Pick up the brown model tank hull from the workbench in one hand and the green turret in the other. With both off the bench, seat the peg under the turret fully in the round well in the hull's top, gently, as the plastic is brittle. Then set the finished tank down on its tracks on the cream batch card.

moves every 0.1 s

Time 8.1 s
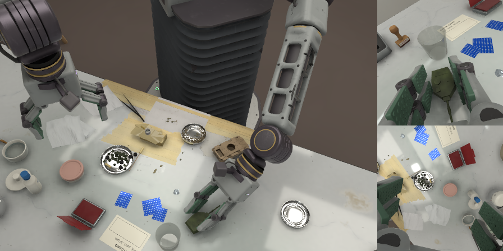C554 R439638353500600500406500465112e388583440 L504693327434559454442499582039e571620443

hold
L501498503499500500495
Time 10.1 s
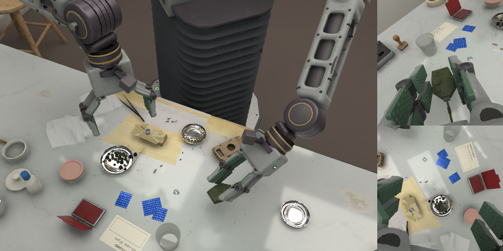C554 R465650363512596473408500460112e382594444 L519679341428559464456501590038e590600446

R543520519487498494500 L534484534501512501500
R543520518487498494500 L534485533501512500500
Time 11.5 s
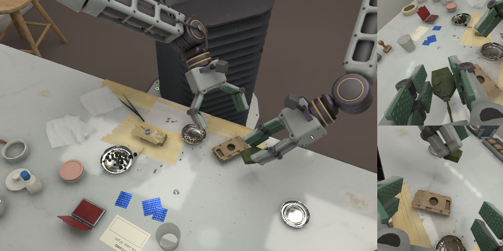C554 R521680385539560430413500451112e418583413 L537671358422559480476500597038e610588455

R512524497
R506517497
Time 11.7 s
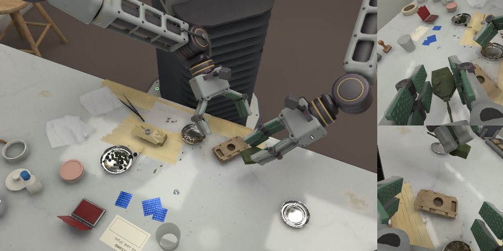C554 R523685383540559430413499451112e423587409 L537671358422559480476500597038e610588455

hold
hold
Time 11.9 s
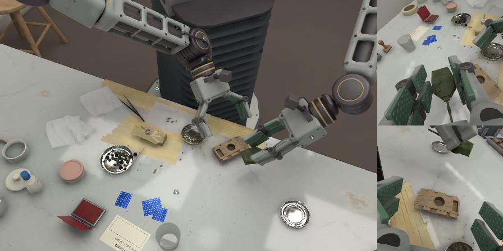C554 R523686383540559430413499450112e424588408 L537671358422559480476500597038e610588455

hold
R500499500
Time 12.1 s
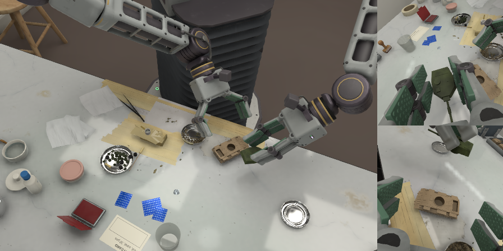C554 R523686383540559430413499450112e424588408 L537671358422559480476500597038e610588455

hold
hold
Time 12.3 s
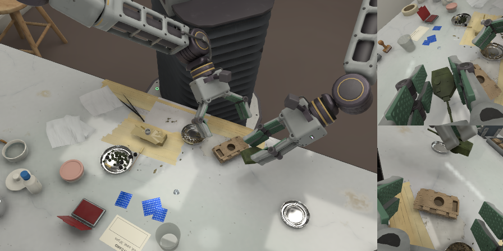C554 R523686383540559430413499450112e424588408 L537671358422559480476500597038e610588455

R500497501 L501499500
hold
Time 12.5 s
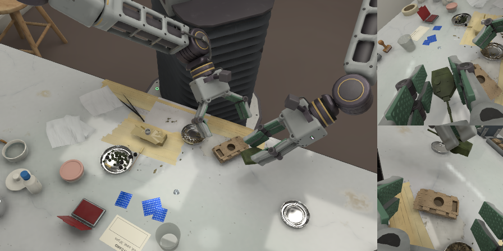C554 R523686383540559430413499450112e424588408 L538671358422559480476500597038e610588455

hold
hold
R504507494
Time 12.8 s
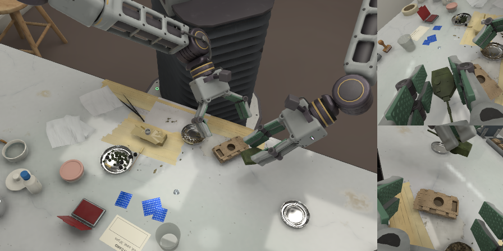C554 R523686383540559430413499450112e424588408 L537671358422559480476500597038e610588455

R507515487500501500500
R508517486
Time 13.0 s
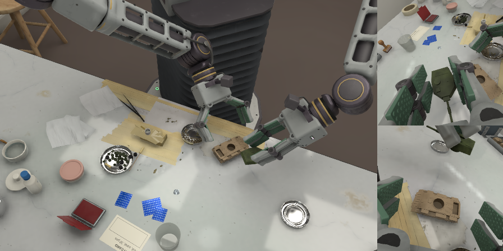C554 R524689380539559430413499451112e427590406 L537671358422559480476500597038e610588455

R508515488
R507513490
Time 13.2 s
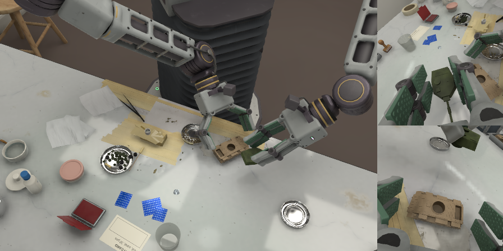C554 R526693377539559429413499451112e429593404 L538671358422559480476500597038e610588455

R506511492
R503506496
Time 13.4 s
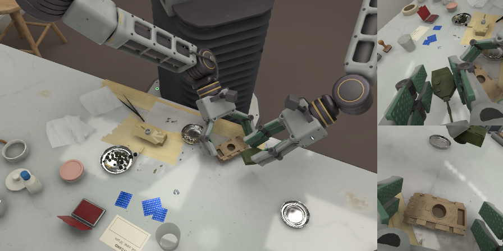C554 R527696375539559429413499451112e431595403 L537671358422559480476500597038e610588455

hold
hold
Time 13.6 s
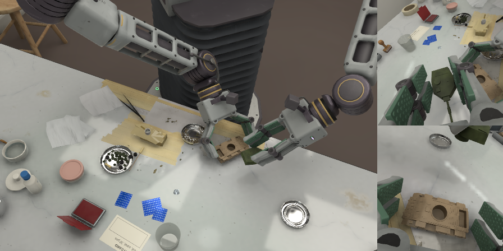C554 R527697374539559429413499451112e432595403 L538671358422559480476500597038e610588455

R500498501500500500480
hold
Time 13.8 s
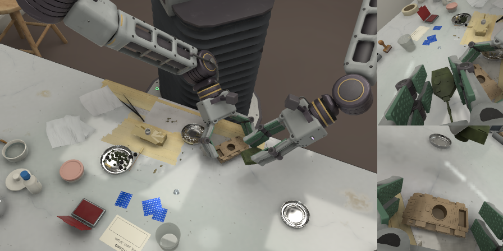C554 R527697374539559430413499451111e431595403 L537671358422559480476500597038e610588455

hold
hold
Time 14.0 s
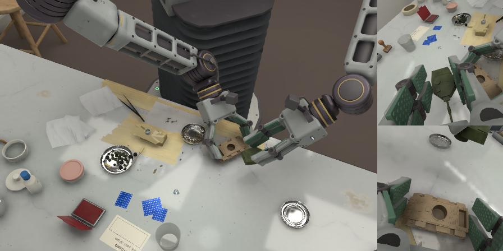C554 R527697374539559430413500451095e431595403 L538671358422559480476500597038e610588455

hold
hold
R501499502500500500495
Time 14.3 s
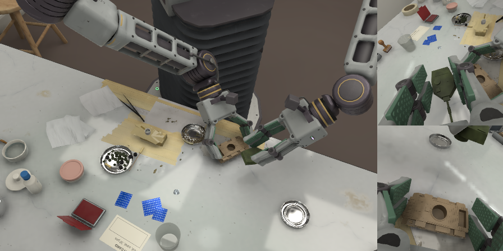C554 R527697374539559430413500451095e431595403 L538671358422559480476500597038e610588455

R501496501e503497500 L500498502
R500484500499498500500e496488505 L500496503500501499500
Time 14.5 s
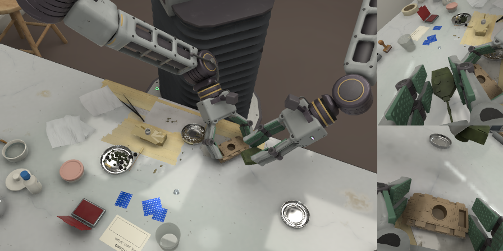C554 R527696374539559430413500451095e432595403 L537671358422559480476500597038e610588455

R499472499499495500500e486481511 L500494504501503497500
R497473498500490500500 L499493505501504496500
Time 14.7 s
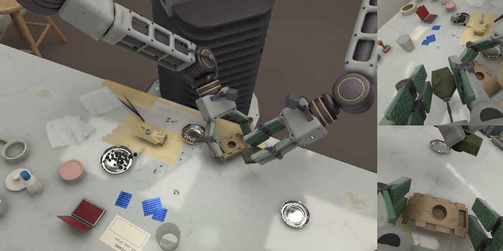C554 R527691374542559431415499448095e428590406 L538670358422560482477500597038e609587455

R496481496500485500500 L499492505501504496500
R496488494500482500500 L499491504501504496500
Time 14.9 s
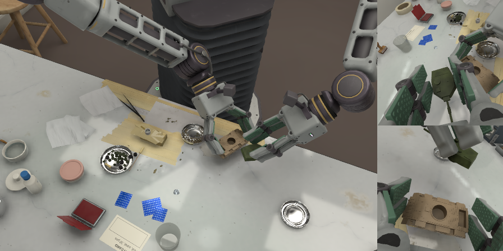C554 R526687373549559436421499439095e422588409 L537669359424563485480500598038e607585455

R496490493500482500500 L499491505501505495500
R496491494500482500500 L499492506501505495500
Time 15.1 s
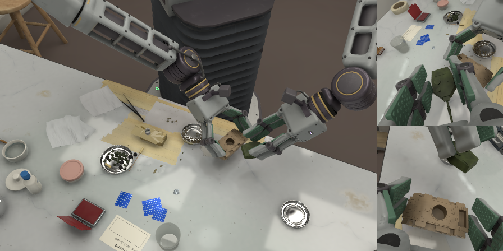C554 R525685371558559443430499428095e415587413 L537667360426566488484500599038e605584454

R496492495500482500500 L500493506501505495500
R496492495500482500500 L500494505501505496500
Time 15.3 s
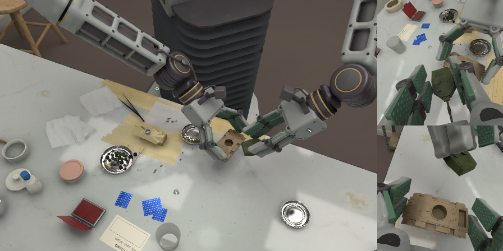C554 R524683370565559452441499419095e410587416 L537666361428569492488499599038e603582454

R496493495500482500500 L499493505501505496500
R496493495500482500500 L498494506501505495500
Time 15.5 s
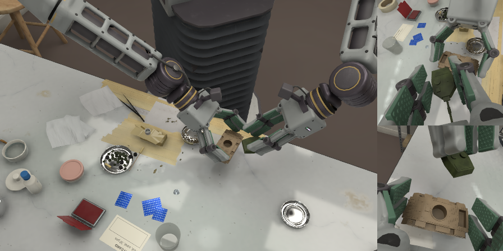C554 R523682369571559461453500412095e407587418 L536665362430571495491499600038e601581454

R496494495500482500500 L497495506500505495500
R496494495500481499500 L494497504500504496500
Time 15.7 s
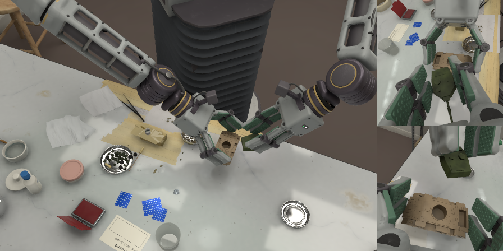C554 R522681367576559471465500406095e405588419 L535664363432574498495499600038e598580454

R496494495500482500500 L490498503500503497500
R495494495500483500500 L488499503
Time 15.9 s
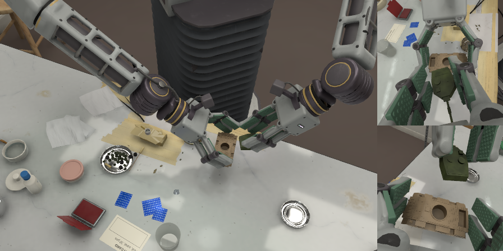C554 R521681366579559483479500402095e404591419 L533664363434575499498499600038e595579454

R496494496500483500500e501513494 L488499502
R497495497500485500500 L490500502
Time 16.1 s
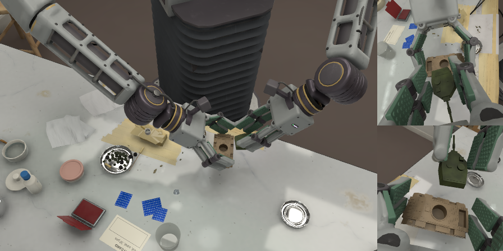C554 R520680365581559493492500400095e404593419 L531664363434575499498499600038e594579453

R497496498500490500500 L492500501
R499497500500495500500 L496499501
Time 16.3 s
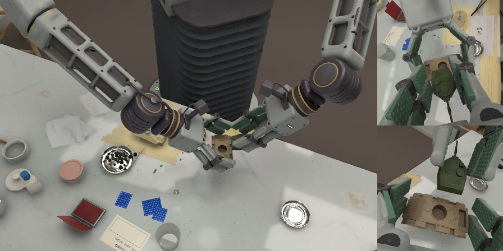C554 R519679364581559500500500400095e404594418 L529665363434575499498499600038e593579453

hold
hold
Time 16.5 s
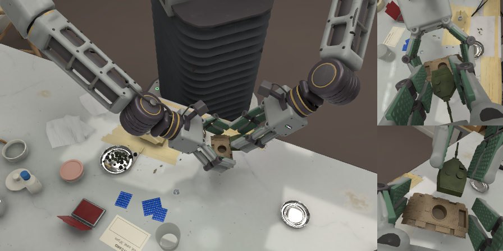C554 R519679364581559501502500400095e404594417 L528665363434575499498499600038e593579453

R501498502500500500500
L499499502
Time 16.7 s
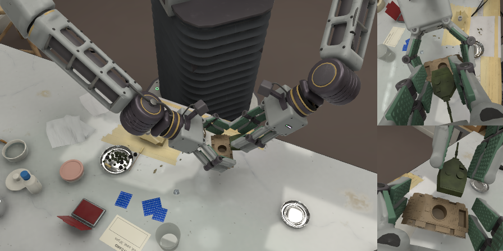C554 R519679364581559501502500400095e404594417 L528665363434575499498499600038e593579453

L492502502
R500498501 L485505503500500501500
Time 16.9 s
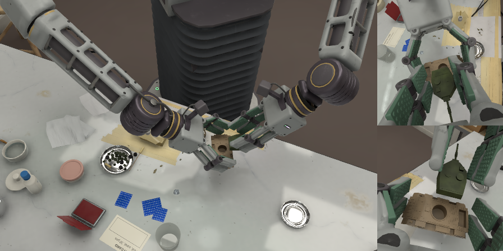C554 R519679364581559501502500400095e404594417 L527665363434575499498499600038e592580453

L482506503
L482506502
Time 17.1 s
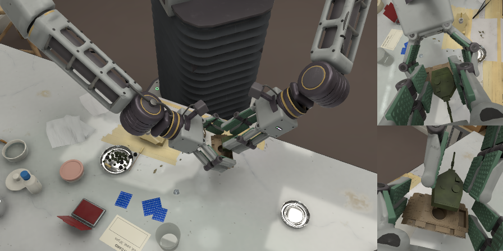C554 R519679364581559501502500400095e404594417 L523667364434575500498499600038e590581452

L485505502
L489503502
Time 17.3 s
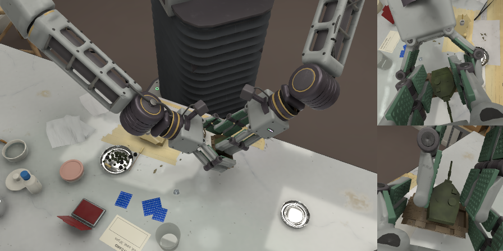C554 R519679364581559501502500400095e404594417 L519669364434575500498499600038e589582451

L495500501
hold
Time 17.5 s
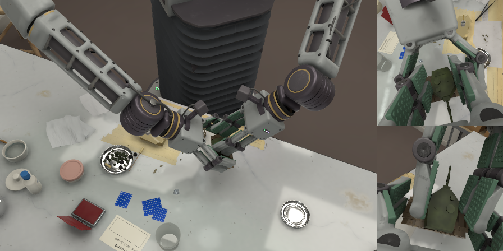C554 R519679364581559501502500400095e404594417 L517669364434575499498499600038e588582451

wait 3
L501498502
hold
hold
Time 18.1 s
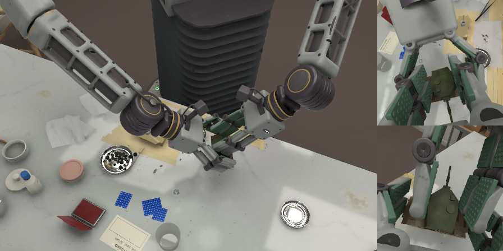C554 R519679364581559501502500400095e404594417 L518669364434575499498499600038e588582451

L500498502
L499500502
L498502502500501501500
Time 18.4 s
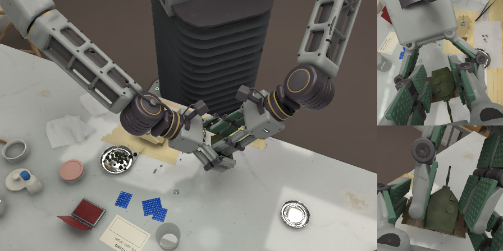C554 R519679364581559501502500400095e404594417 L517669364434575499498499600038e588582451

L498502502
L498501502
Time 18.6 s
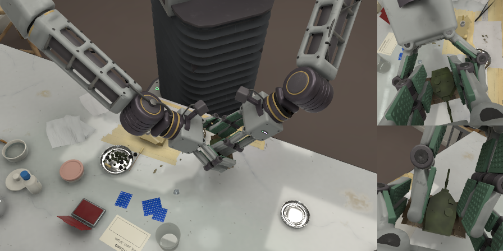C554 R519679364581559501502500400095e404594417 L517670364433574500499499600038e588583450

L499500502
L500500502500500502500
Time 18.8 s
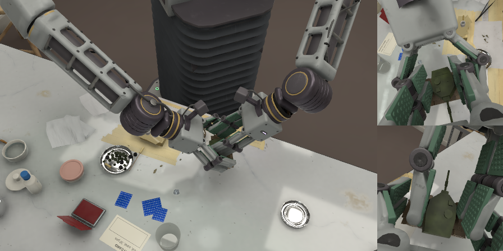C554 R519679364581559501502500400095e404594417 L516671364433574500499499600038e588583450

L502501502500500506500
L504502502500500510500
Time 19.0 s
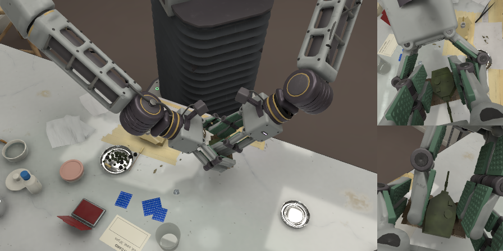C554 R519679364581559501502500400095e404594417 L517671364430572500499499600038e590585450

L504502502499500512500
L504501502499500511500
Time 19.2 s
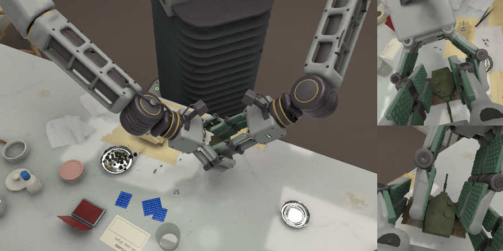C554 R519679364581559501501500400095e404594417 L518672364424565500499499600038e595588449

L503501502500500508500
L501501502500500505500
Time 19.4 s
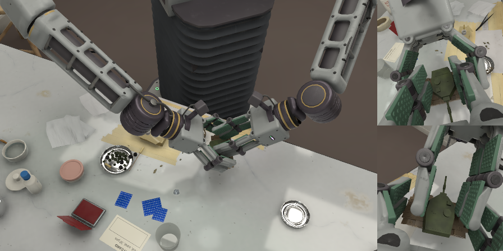C554 R519679364581559501502500400095e404594417 L518672364420560500499499600038e598591449

L500501502
L500501502
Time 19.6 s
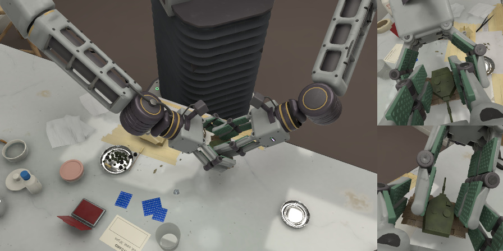C554 R519679364581559501502500400095e404594417 L518673364419559499499499600038e599593449

hold
hold
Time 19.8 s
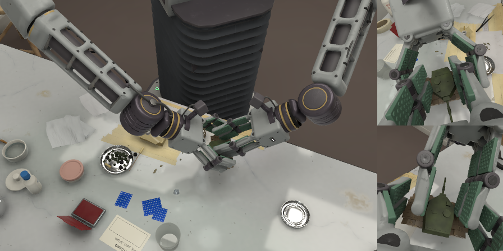C554 R519679364581559501502500400095e404594417 L518673364419559499499499600038e599593449

hold
L500500502500500500510
hold
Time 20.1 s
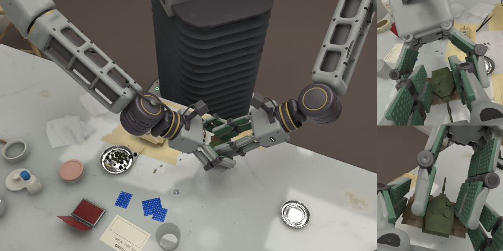C554 R519679364581559501502500400095e404594417 L518673364419559499499499600040e599593449

hold
hold
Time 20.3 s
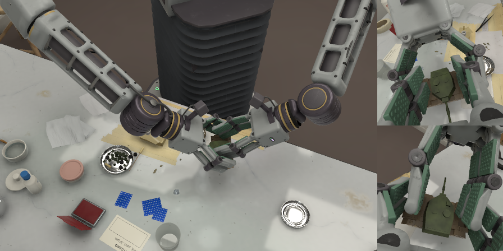C554 R519679364581559501501501400095e404594417 L518673364419559499499499600048e599593449

L505496501
L514489501
